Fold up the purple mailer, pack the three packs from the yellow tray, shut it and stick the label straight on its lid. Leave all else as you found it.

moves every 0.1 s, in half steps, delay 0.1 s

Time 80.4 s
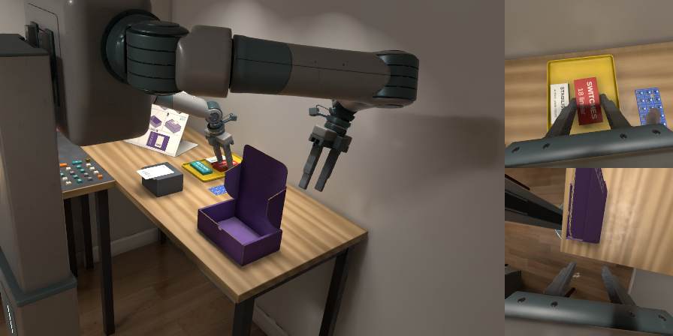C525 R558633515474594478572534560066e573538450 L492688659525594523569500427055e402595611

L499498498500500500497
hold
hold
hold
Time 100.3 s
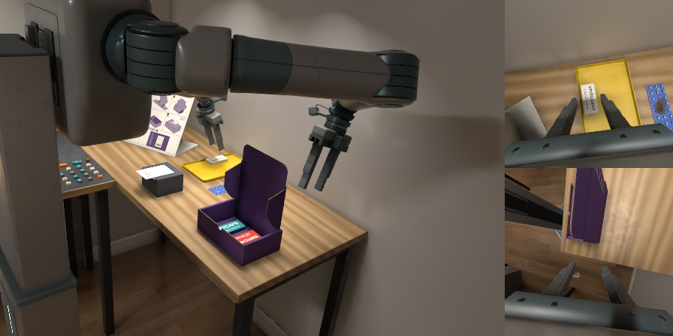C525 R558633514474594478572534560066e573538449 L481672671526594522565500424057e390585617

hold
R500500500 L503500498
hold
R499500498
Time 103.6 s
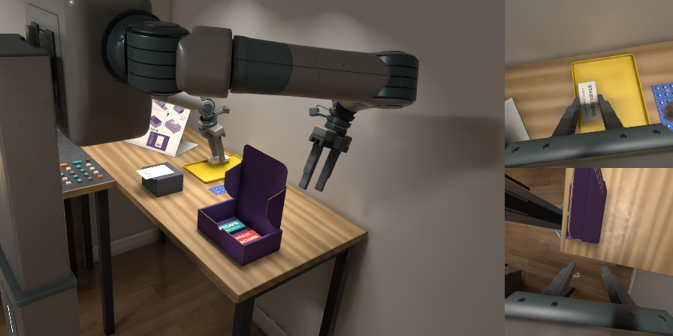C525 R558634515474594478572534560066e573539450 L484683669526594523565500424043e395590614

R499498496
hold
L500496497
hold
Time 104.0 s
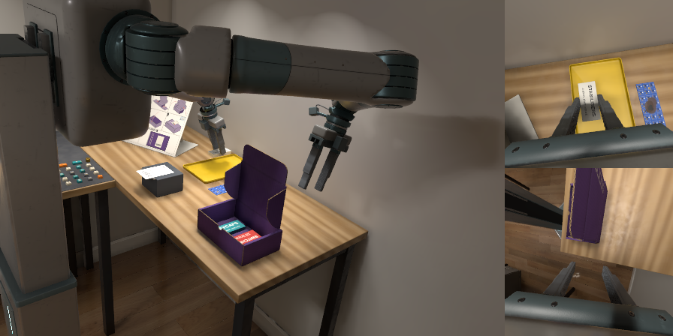C525 R558633515474594478572534560066e573539450 L484674664526594522565500424042e391587616

hold
hold
hold
hold
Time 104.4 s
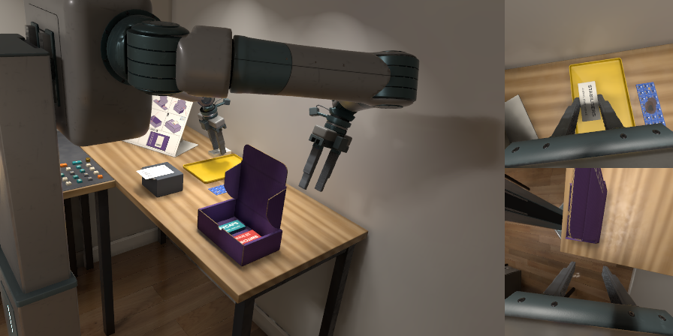C525 R558633515474594478572534560066e573539450 L484674664526594522565500424043e391587616

hold
L484490447
L467482396
L453476354
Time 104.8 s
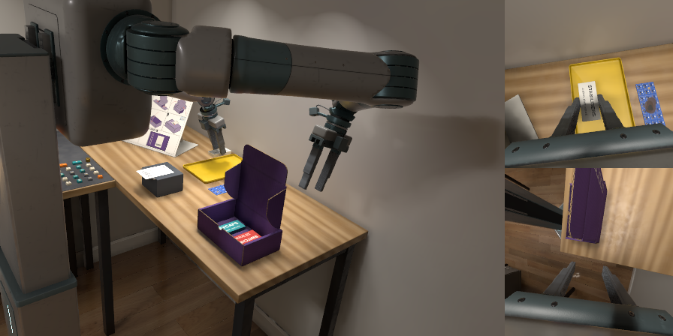C525 R558634515474594478572534560066e573539450 L484674662526594522565500424043e390587616

L447472344e424498493
L447472341e435498492
L450474341e447500490
L455478340
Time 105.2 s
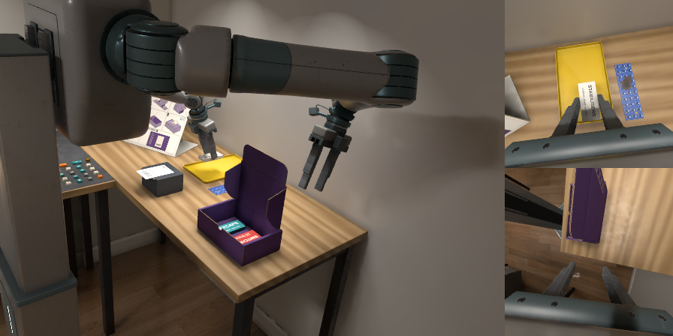C525 R558633515474594478572534560066e573538450 L476669637527594523565500424043e375587615

L459478339
L465478337
L474478336
L484482333
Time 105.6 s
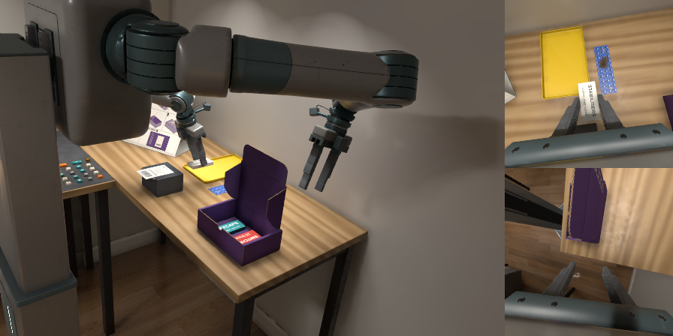C525 R558634515474594478572534560066e573539450 L469666611527594522565500424043e368589612

L495486334e550564466
L508488334e572574459
L521490337e589582449
L533494340e605590433
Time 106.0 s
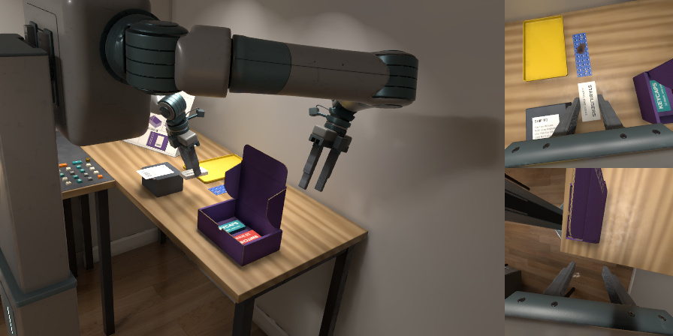C525 R558633515474594478572534560066e573539450 L467663583526594522565500424043e374600607

L541496341e618588421
L550498342e624586409
L558498346e630576399
L576496363e632560400
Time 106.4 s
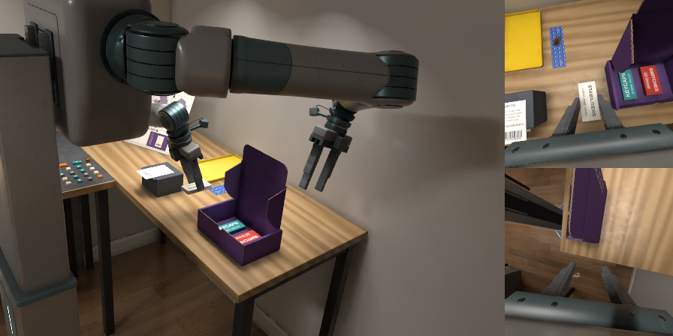C525 R558633515474594478572534560066e573539450 L474663556526594522565500424043e393615594

L595494388e634538409
L616496438e623510437
L625508484e603490466
L599554514
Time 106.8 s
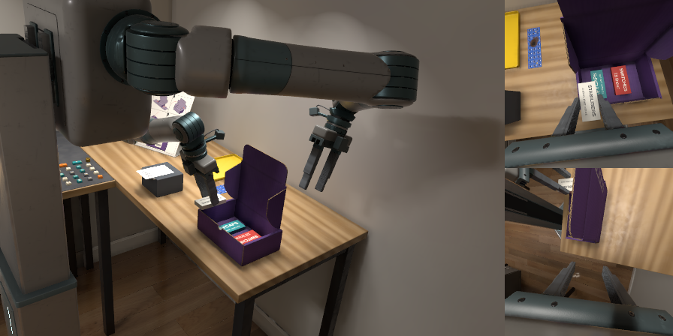C525 R559633514474594478572534560066e573539450 L490662536526594523565500424043e415623578

L562598521
L524612514
L503594508
L497562502e484508495
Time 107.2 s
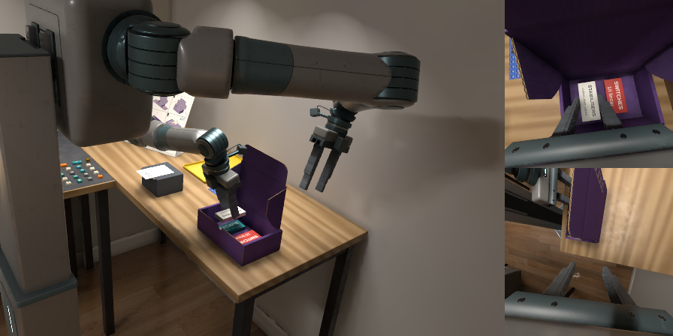C525 R559634515474594478572534560066e573539450 L504675538525594522565500424043e421624575

L494538502
L496518501500500500500
L496508501500500500512
hold
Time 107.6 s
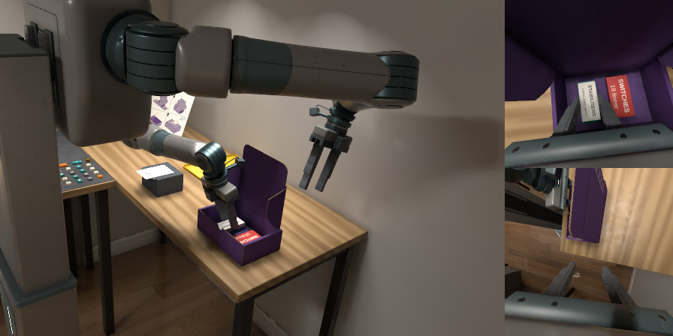C525 R559634514474594478572534560066e573539450 L504684538526594522565500424043e418625574

hold
hold
L497490500
L494450495
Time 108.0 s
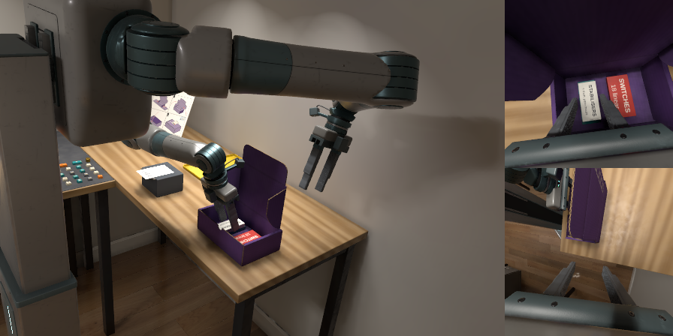C525 R559634515474594478572534560066e573539450 L503684538526594522565500424055e418625574

L489410493503500498497
L485390491515500483500e514488512
R496496505498500501500 L485396494528500468500e503494508
R498484540495498506500 L486404495540500454497e496500501
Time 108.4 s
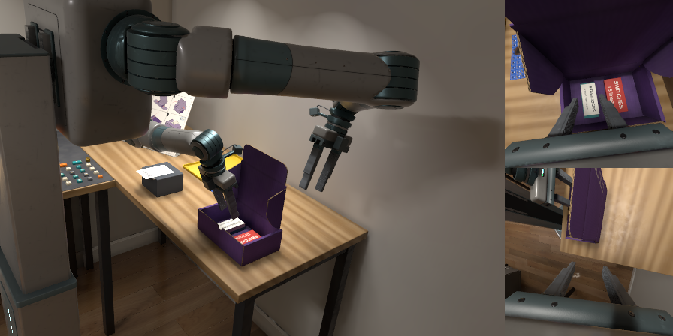C525 R559634515474594478572534560066e573539450 L502670537531591526565500424052e419624575

R493472582488498514500 L489408499544500448500e495504496
R467472611485500519500 L496412508545500447497e499502498
R438480619482500519500 L508416519544500446500e489506496
R414490615485500517500 L523428533546500444497e471514489
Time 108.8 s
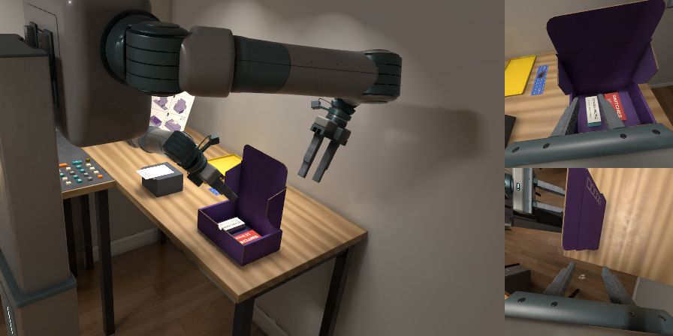C525 R556630528466590472569544558066e570540464 L501655537555569547565500424046e419624575

R402494609489500511500 L533440543545500444500e453520486
R397496602495500506500 L544450550547500446497e445522484
R396498601 L548458552545500450500e458514492
R396500598 L543472545533500464497e481502502
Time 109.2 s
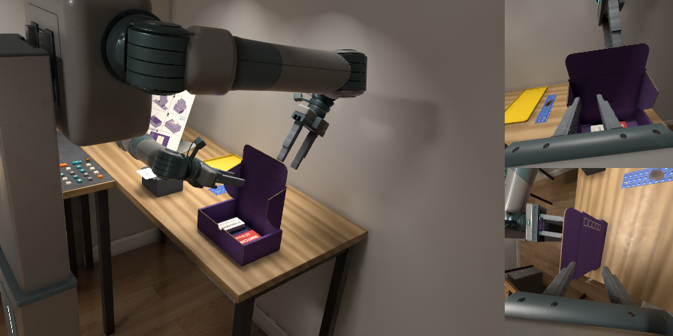C525 R540629547460585466565552555066e559545486 L507645545571535561565499424040e412627573

R403500593500500500500 L534486534e500494510
R430498567 L522494521507502492497
R462498532
R488498507 L503498500500500500497
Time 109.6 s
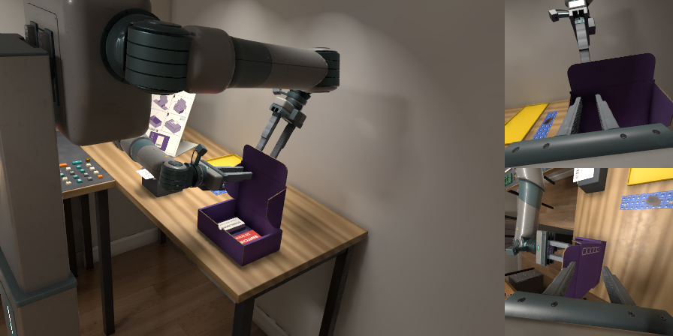C525 R526629561460585465565553555066e547547502 L513643551575519564565500424034e410627574

hold
L501498494500500500497
hold
L499500498500500500497
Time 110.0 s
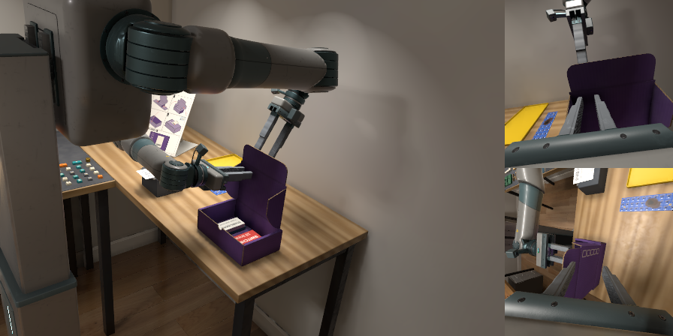C525 R525629561460585466565553555066e546548503 L513643551575519564565500424028e410627574

L497500500
R496498498 L496500501500500500497
hold
L497498500500500500497
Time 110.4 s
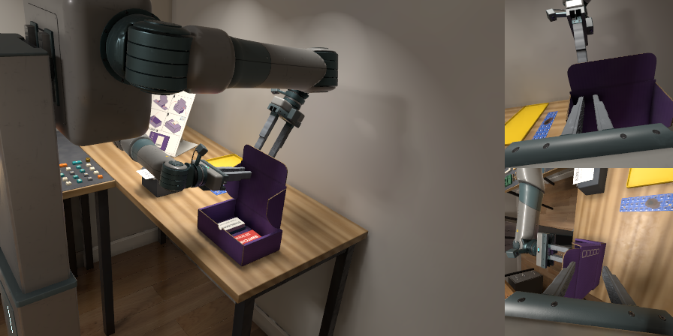C525 R525629562460585466565553555066e546548503 L513643551575519564565500424022e410627574

hold
L499498498500500500497
hold
hold
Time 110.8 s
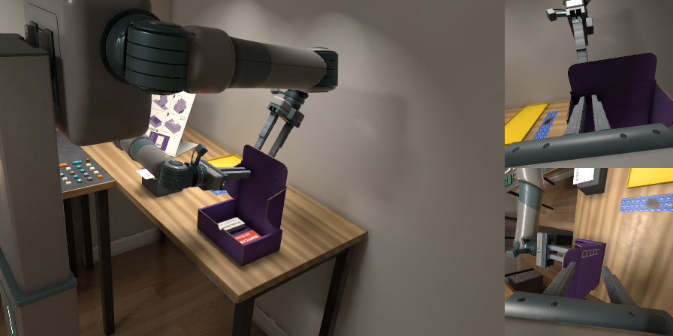C525 R525629562460585466565553555066e546548503 L513643551575519564565500424016e410627574

R486492485508500491500
R473490475515500483500 L502498499
R464492467513500485500 L502498499
R462500464e527478466 L503498500500500500497
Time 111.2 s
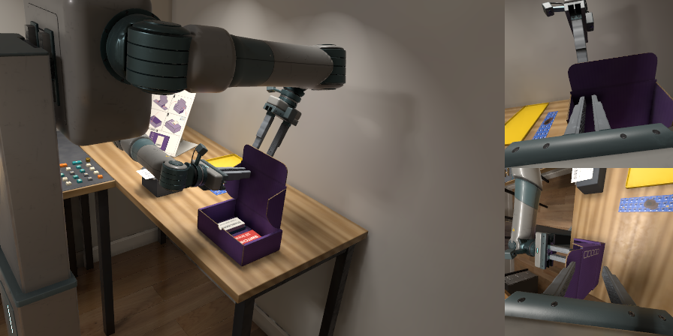C525 R522629560465589470568546557066e550545499 L513643551575519564565500424016e410627574

R461512467 L503498500500500500497
R465520471 L502498503
R468532475 L504500505
R472540476
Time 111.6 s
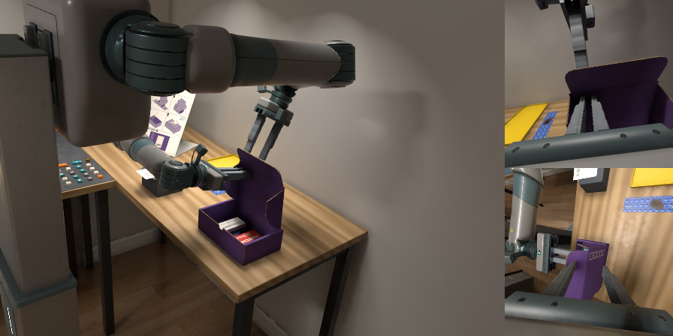C525 R517630554467590472569544558066e554542494 L513643551575519564565500424013e410627574

R473542475 L504506505
R474538477502500499500 L501514502
R481536482 L499526498
R487536487500500500500 L496536498e495502494
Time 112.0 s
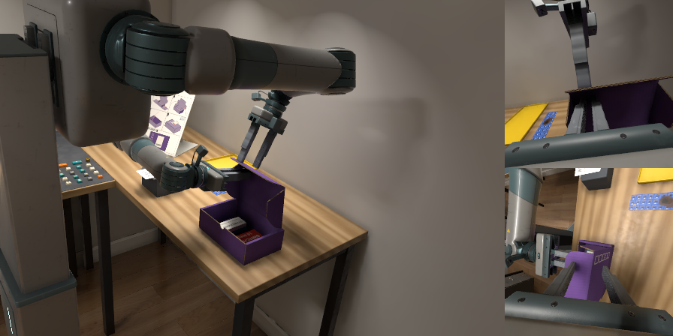C525 R512636551466590472569544558065e555546493 L513644551575519564565500424013e410627574

R491538492492500509500 L494542495e494504492
R492540493485500517495 L482544486e487508487
R492532493490500510500 L448538456e472518474
R491520492503500498485 L414530435497502500500e451524470
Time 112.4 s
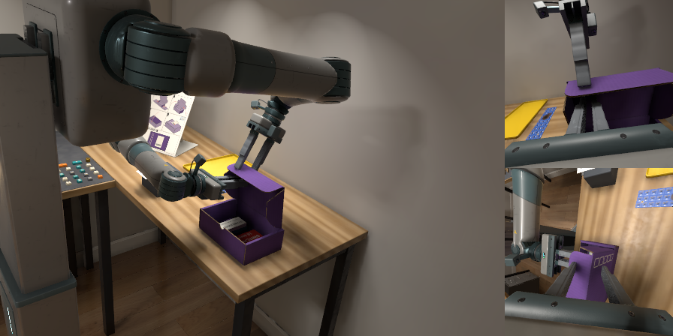C525 R511642550461586467565551555062e553551494 L512651550575519564565500424013e408628572

R492508493510500490500 L387522439485508504500e424512496
R492502493507500492497 L376518464469516509500e397488540
R498502497 L385518511453522514500e379448599
L401518552441528515500e372406642
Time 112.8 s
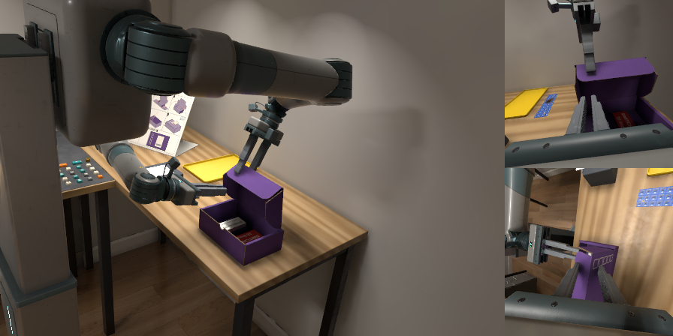C525 R510644548464588469567548557046e554552493 L493655541577528557561493421013e397631571

L431524584437532516500e379364667
L459530597434532516500e395336668
L498540598435532517500e432334647
R499502498 L528546592434532519500e469346620
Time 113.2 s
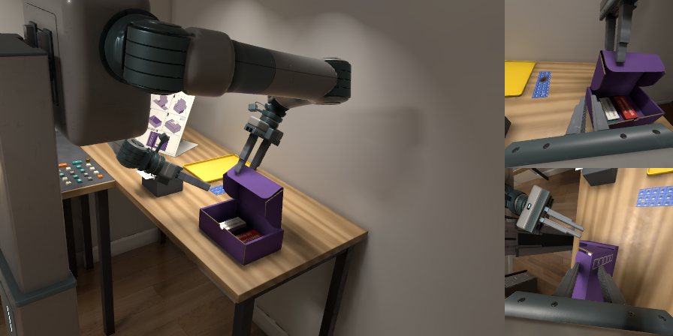C525 R510644549464588469567548557045e553552493 L482661555581551527547469418013e376612596

L557548583434532519500e510370594
L572548576434530519500e550390578
L582546566435530517500e592408563
L585544558438528515500e634416553
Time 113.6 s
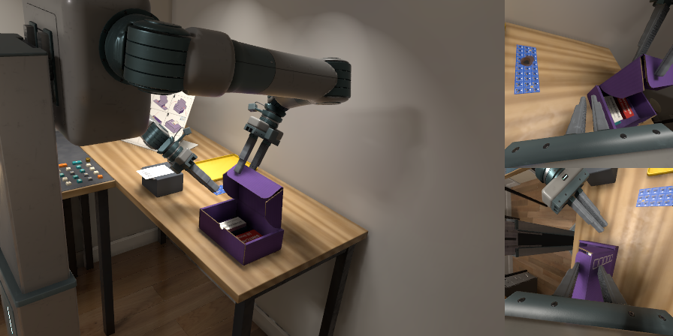C525 R510644549464588469567548557045e553552493 L491670568577563490538443427013e374589613

L589540543440526514500e667428535
L587540524444526516500e688450511
L588536503447526516500e695478483
L588532467450526514500e685510455
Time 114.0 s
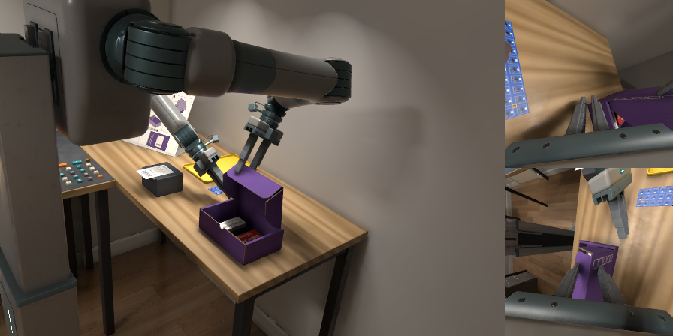C525 R510644549464588468567548557045e553552493 L506679575567560456533423445013e398578620

L584526435454524513500
L561522399469516509500
L535518385
L505512402
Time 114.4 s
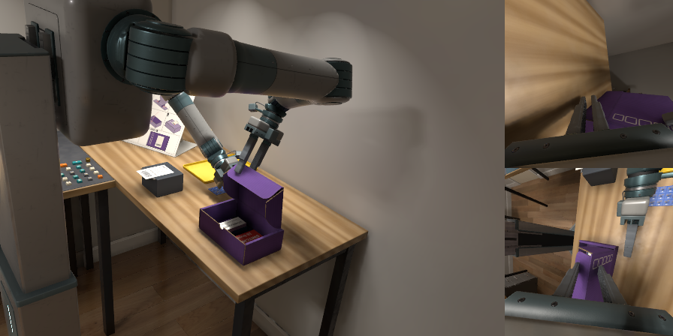C525 R510644549464588468567548557045e553552493 L519684564557550435532414462013e426582612

L488502439
L484500472
L487500487
hold
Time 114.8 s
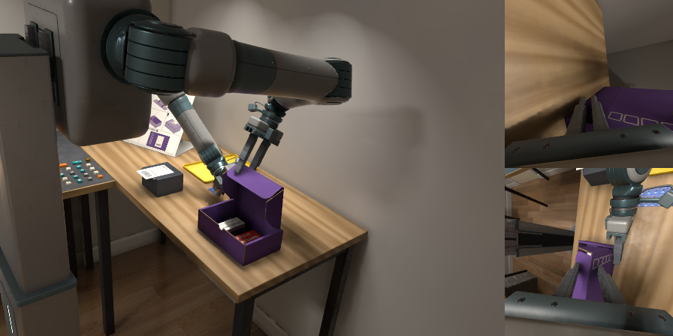C525 R510644549464588469567548557045e553552493 L518684554556550434533414462013e427585610

hold
hold
R487510487515500481500e513472487
R473518475530500464497e521448481
